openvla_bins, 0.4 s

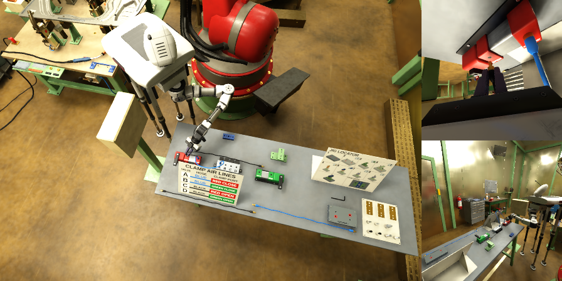R -170 95 1618, -49 74 46, 71 65 -28, 13. Base. Camera 1615, -2 -40 -92

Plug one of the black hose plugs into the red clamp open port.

128 133 138 128 128 128 0 128 128 128
